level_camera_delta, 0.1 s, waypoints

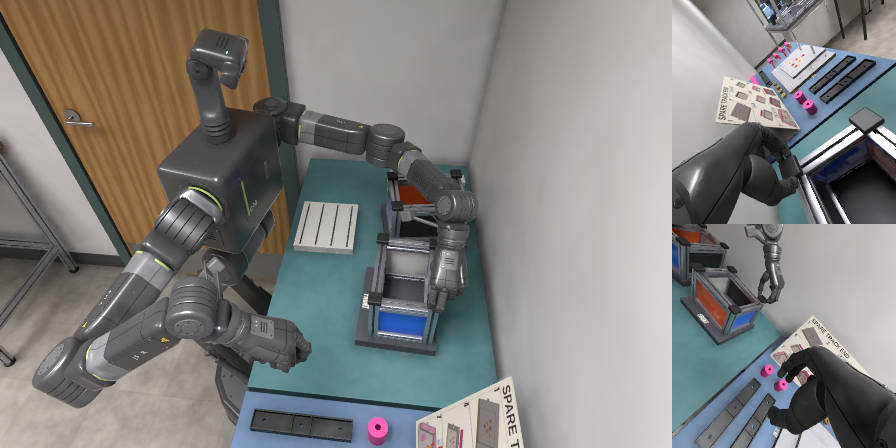R -125 732 398, 0 100 0, 99 0 11, 43, tips 15 18 124, 24 75 126, 6 76 125, -10 40 66, -22 39 59. L 205 839 597, 0 100 -1, 19 1 98, 27, tips 16 -25 125, 23 -67 125, 7 -67 125, -10 -43 56, -22 -42 51. Base. Camera 1904, -2 70 71, 100 3 0

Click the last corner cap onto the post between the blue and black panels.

R500500500500500499500t500500500i500500500m500500501r500500500l500500499 L500504500500500500485t501472491i499514496m499513495r500501500l501501500 B500500500
